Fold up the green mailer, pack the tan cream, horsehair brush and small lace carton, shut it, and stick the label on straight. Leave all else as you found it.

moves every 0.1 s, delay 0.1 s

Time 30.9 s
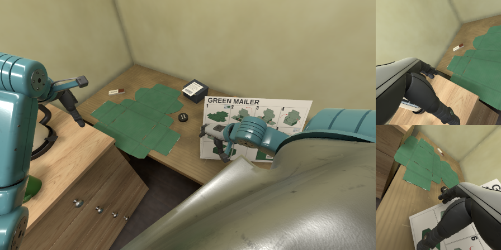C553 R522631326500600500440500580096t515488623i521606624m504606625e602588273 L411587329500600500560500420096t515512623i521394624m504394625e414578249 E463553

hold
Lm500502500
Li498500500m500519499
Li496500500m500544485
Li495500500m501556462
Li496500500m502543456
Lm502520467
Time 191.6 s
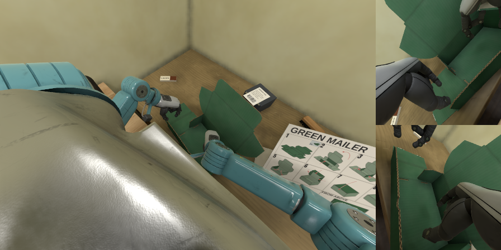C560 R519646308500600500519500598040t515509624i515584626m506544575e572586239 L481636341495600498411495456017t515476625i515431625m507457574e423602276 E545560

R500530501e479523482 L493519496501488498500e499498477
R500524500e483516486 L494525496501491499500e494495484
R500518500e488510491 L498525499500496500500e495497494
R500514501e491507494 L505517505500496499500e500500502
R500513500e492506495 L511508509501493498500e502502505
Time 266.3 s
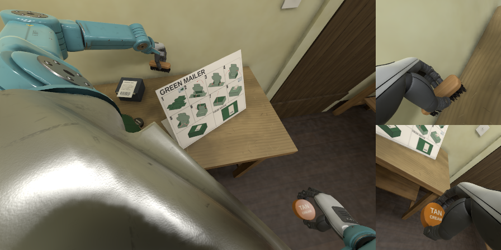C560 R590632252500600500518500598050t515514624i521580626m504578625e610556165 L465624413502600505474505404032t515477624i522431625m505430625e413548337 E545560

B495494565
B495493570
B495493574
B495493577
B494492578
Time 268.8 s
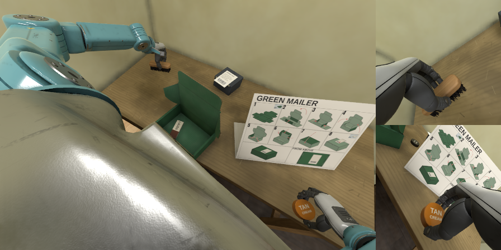C560 R590632253500600500518500598050t515514624i521580626m504578625e610556165 L465624413501600505473505404032t516477624i521430625m503430625e413551336 E545560

Le499519493
Le500522492
Le502526490
Le504530489
Le507532488
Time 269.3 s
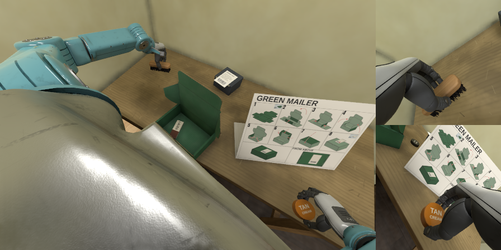C560 R590632253500600500518500598050t515514624i521580626m504578625e610556165 L465624413501600505473505404032t516477624i521430625m503430625e413561332 E545560

Le511534488
Le516534488
Le520534488
Le524533488
Lt500485496e527531489
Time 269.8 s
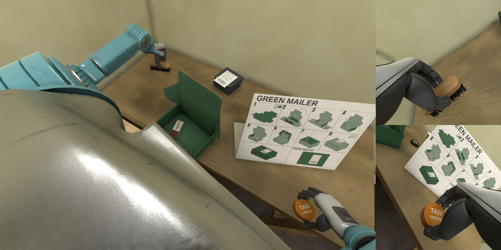C560 R590632253500600500518500598050t515514624i521580626m504578625e610556165 L465624413501600505473505404032t516477624i521430625m503430625e419578326 E545560

Le530527491
Le533524492
Le531519494
hold
hold
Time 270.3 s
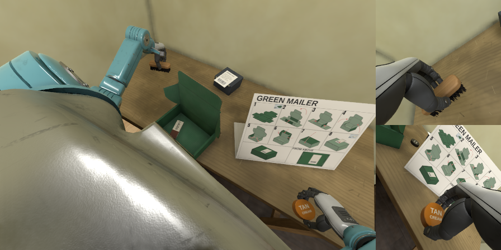C560 R590632253500600500518500598050t515514624i521580626m504578625e610556165 L465624413501600505473505404032t515477624i521430625m503430625e435592321 E545560

hold
L496500484501508500500
L491501468502516499500
L488502461502519498500
L489502461502520498500e474505469
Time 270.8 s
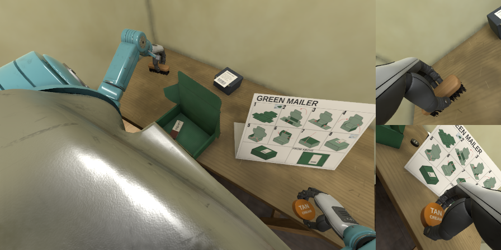C560 R590632252500600500518500598050t515514624i521580626m504578625e610556165 L463624407502600506463506407032t515477624i521430625m503430625e430594316 E545560

L490502461502520498500
L489502461501520498500
L488502461501520498500
L489502461501520498500
L490502461501520498500
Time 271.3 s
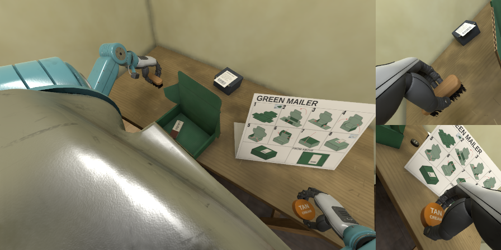C560 R590632253500600500518500598050t515514624i521580626m504578625e610556165 L458625387508599508433511426032t515477624i521430625m503430625e417595300 E545560

L491502462502520498500
L494502463501519498500
L497502463500519499500
L502502464500520499500
L506502464500520500500
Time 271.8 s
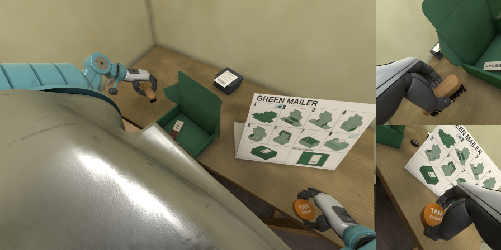C560 R590632253500600500518500598050t515514624i521580626m504578625e610556165 L454626367513599507412515454032t515477624i521430625m503430625e409593287 E545560

L510502466500520500500
L513502468499520500500
L516501471499520500500
L519500473499520500500e500500502
L522501474500519500500
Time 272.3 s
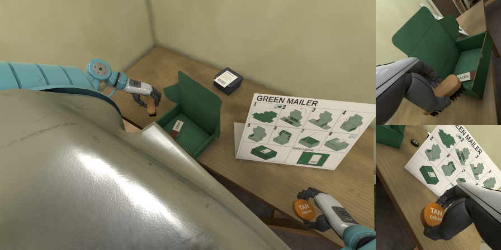C560 R590632253500600500518500598050t515514624i521580626m504578625e610556165 L460627349515599502402515489032t515477624i521430625m503430625e406591283 E545560

L526501476500519500500
L529501478499520500500
L533501479499519500500
L539502481500517500500
L544504483500515499500
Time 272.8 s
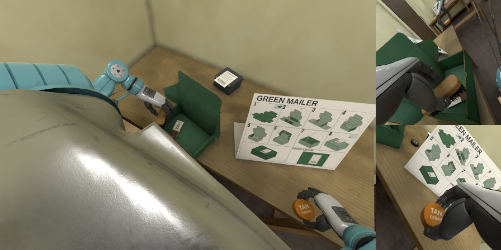C560 R590632253500600500518500598050t515514624i521580626m504578625e610556165 L474628336515599496404515524032t515477624i521430625m503430625e408591288 E545560

L543509487500512499500
L537516491500510500500
L523526495500506500500
L510534497e514511495
L503539498
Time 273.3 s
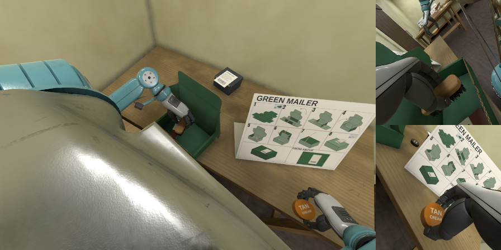C560 R590633253500600500518500598050t515514624i521580626m504578625e610556165 L493635330513599494411515543032t515477624i521430625m503430625e417596297 E545560

L501538500
Ri499491498m501496499 L500529500
L500517500
L500511500
L499509500
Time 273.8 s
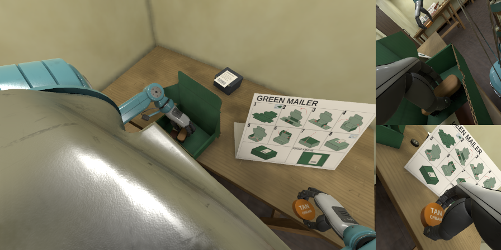C560 R590632253500600500518500598050t515514624i521580625m504578625e610556165 L494651330514599493411515543032t515477624i521430625m503430625e421599294 E545560

L499506500
hold
hold
hold
L500500500t500493499i500505499m500503499
Lt499500500i500501500m500501500
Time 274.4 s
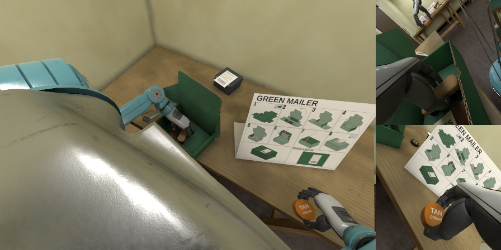C560 R590632253500600500518500598050t515514624i521580625m504578625e610556165 L494654330514599493411515543032t515477624i521430625m503430625e422600294 E545560

Lt500501500i500499500m500499500
Lt500501500i500498500m500498500
Lt500501500i500497500m500497500
Lt500502500i500497500m500497500
Lt500506500i500494500m500493500
